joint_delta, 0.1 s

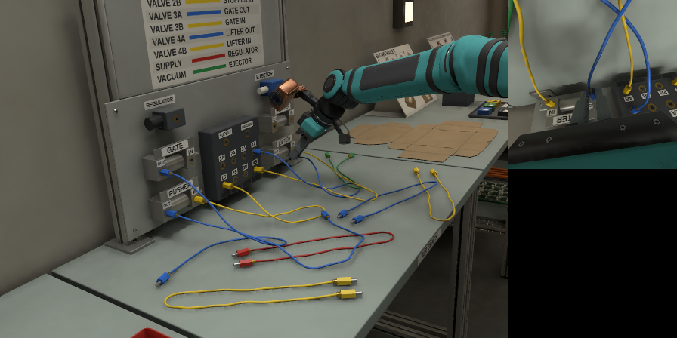R joints -6 16 87 28 48 -46, 915 174 94, 47 40 -79, -63 77 2, 14. Camera -236 702 472, 90 -31 -31, -35 -93 -7

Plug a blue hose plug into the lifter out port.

R493513504461454570486
